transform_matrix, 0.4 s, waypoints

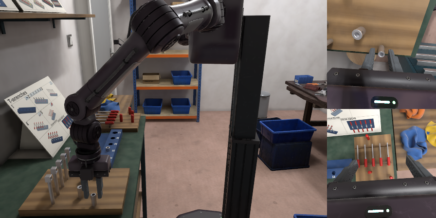R 544 -233 274, 56 10 -82, 18 -98 0, 110. L 385 485 65, 0 0 -100, -98 -18 0, 29. Base. Camera 71 1086 568, 15 -93 -34, -99 -16 -1
right matrix: 0.811 0.176 0.558 0.544 0.148 -0.984 0.096 -0.233 0.566 0.005 -0.824 0.274; gripper: 0.110
left matrix: 0.176 -0.984 0.001 0.385 -0.984 -0.176 0.002 0.485 -0.001 -0.001 -1.000 0.065; gripper: 0.029
base: 0.000 0.000 0.000

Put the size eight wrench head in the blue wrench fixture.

right matrix: 0.811 0.176 0.558 0.544 0.148 -0.984 0.096 -0.233 0.566 0.004 -0.824 0.275
left matrix: 0.183 -0.983 0.001 0.385 -0.983 -0.183 -0.001 0.485 0.001 -0.001 -1.000 0.063; gripper: 0.000
